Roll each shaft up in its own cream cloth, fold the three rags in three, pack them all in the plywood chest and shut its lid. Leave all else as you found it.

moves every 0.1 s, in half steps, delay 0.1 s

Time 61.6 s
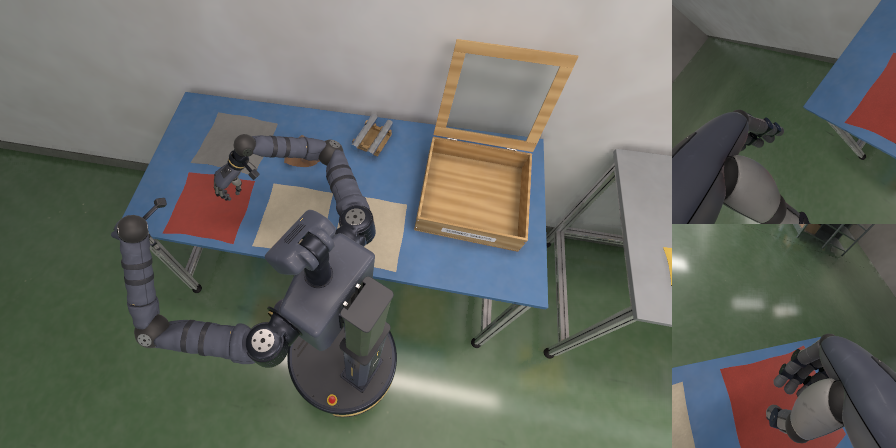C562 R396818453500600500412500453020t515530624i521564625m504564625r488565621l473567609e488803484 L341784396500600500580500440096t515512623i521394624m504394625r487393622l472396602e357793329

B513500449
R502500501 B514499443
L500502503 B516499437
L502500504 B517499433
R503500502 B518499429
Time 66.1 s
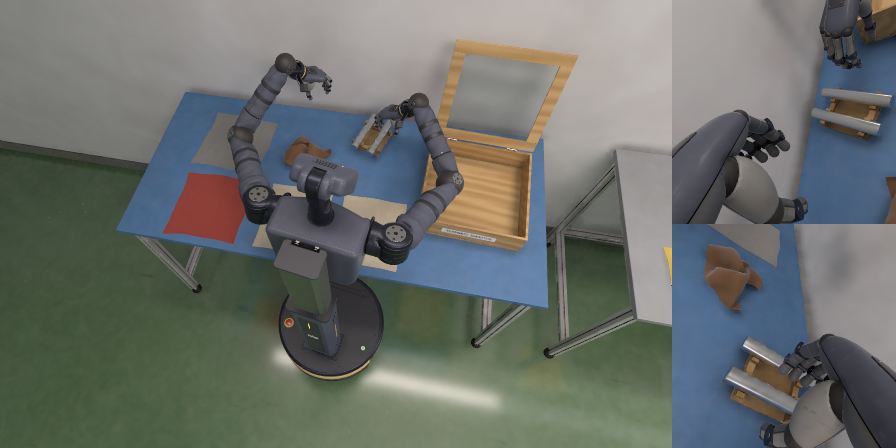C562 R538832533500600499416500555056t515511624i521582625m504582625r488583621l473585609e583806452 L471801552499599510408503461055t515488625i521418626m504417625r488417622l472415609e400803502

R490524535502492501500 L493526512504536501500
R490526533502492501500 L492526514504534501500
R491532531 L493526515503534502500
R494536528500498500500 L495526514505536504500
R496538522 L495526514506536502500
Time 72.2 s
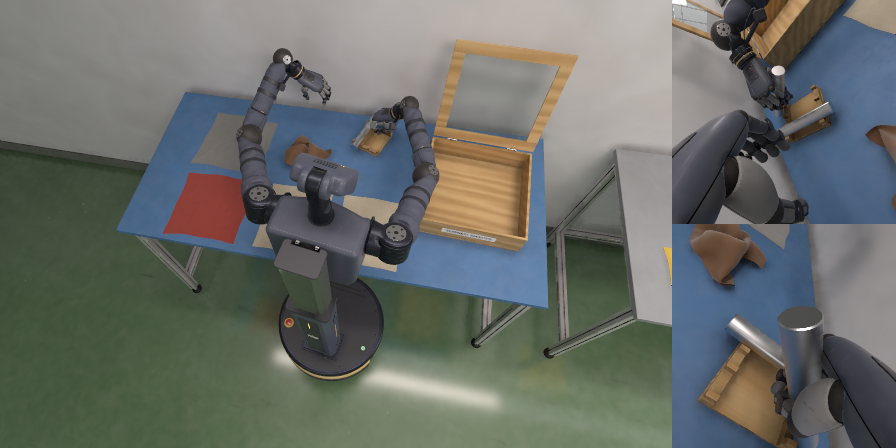C562 R534853548500600500413500550000t515545619i522553623m504556622r487565621l472562609e567811461 L467816561505598517404500527056t515489625i521418626m504417625r488417622l472415609e407805504

Rt501520491m500497499l503496499
Rt501521490i498487494m500496499
hold
Ri500486494
R498498499r500492497
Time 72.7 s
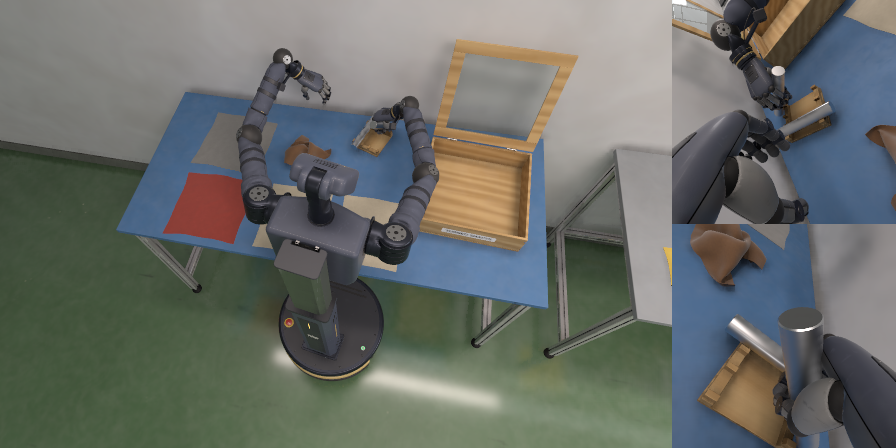C562 R534853548500600500413500550000t514544620i518552623m504553622r488564621l471561608e567811461 L467816561505598517404500527056t515489625i521418626m504417625r488417622l472415609e407805504

Rt503522490m500497499r500493498
Ri503485494
hold
Rt503524489r501492497
R501480498i498488495m500497499
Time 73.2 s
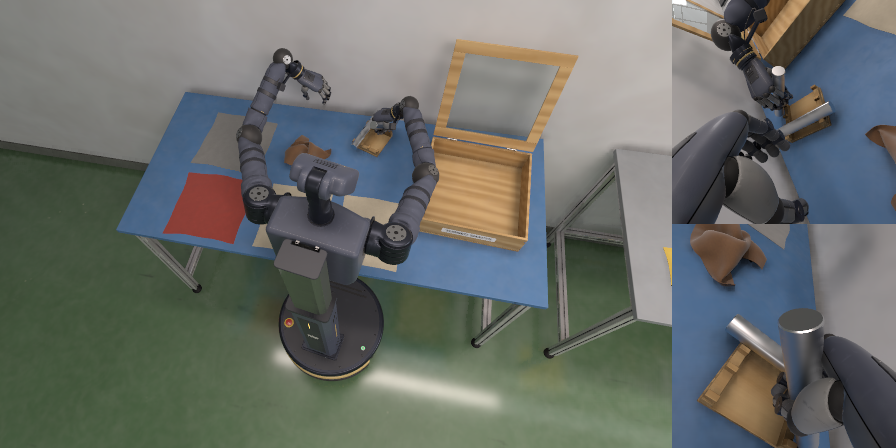C562 R534853548500600500413500550000t515543621i522550623m504552622r487563621l472561608e567811461 L467816561505598517404500527056t515489625i521418626m504417625r488417622l472415609e407805504

R501448498l504497499
R502426494503502500500m500496498
R502426484504506498500i499486493
R505440474504512495500i500485493
R507458465506520492500e558494464
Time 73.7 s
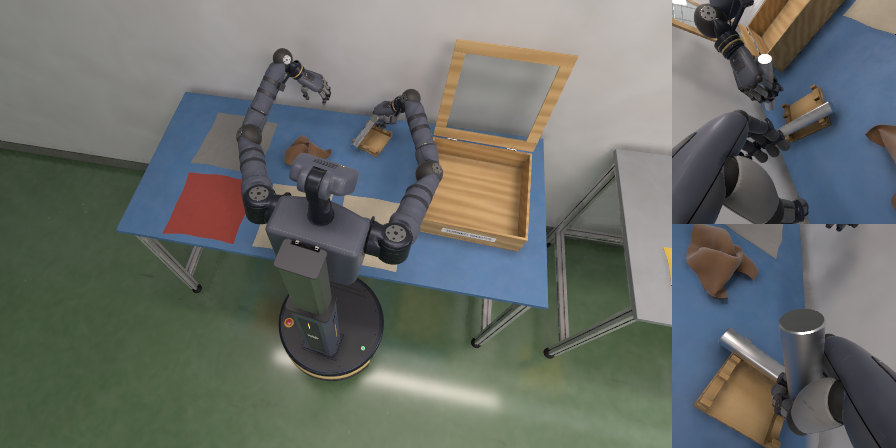C562 R534839546501600501415500553000t515543622i519551624m504551622r488563621l472560608e574806459 L467816561505598517404500527056t515489625i521418626m504417625r488417622l472415609e407805504

R509474456509526489500e566500455
R510482452510528490500t503525488i503484492e561502454
R508484451510528490500e553500455
R506486449509528492500e545492462
R505488451509526492500i501485493m501497498
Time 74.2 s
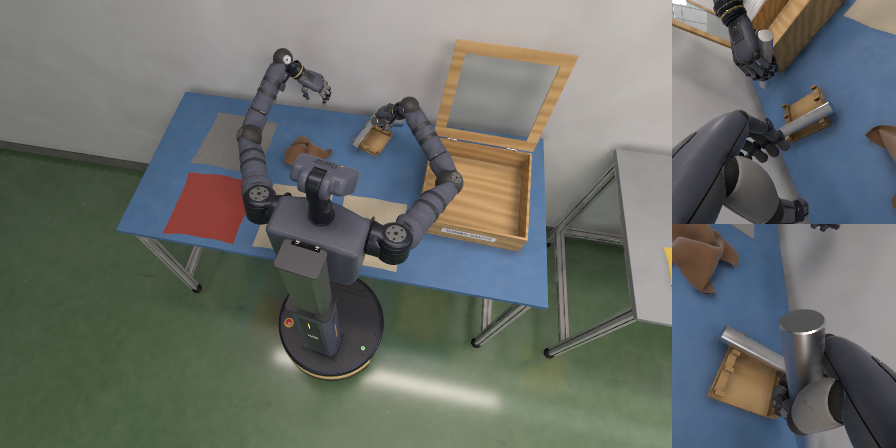C562 R538833534512599509431502572000t514542622i518551624m504551622r488563620l472560608e590806447 L467815561505598517404500527056t515489625i521418626m504417625r488417622l472415609e407805504

R507486452510526490500
R508486453509528489500i500487494
R507488455507528491500t501524489i496492497m500496498r500492497l504497499
R503492457506528489500i495494497m500498499l504498499
R502496461503528490500i495493496
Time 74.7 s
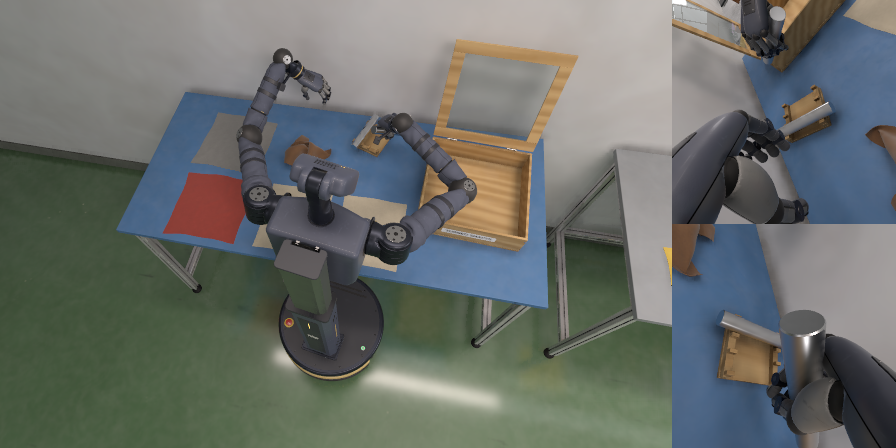C562 R540831521523597513452500588000t515543622i523550624m504550621r488563620l472560608e597804440 L467815560505598517404500527056t515489625i521418626m504417625r488417622l472415609e407805504

R500498464501530488500i498488494r501493497l505498499
R499500466500530487500t502524489i499487494m500497499l505498499
R499500466501528488500l504499500
R499502466501528488500i497489495
R499502466500528487500
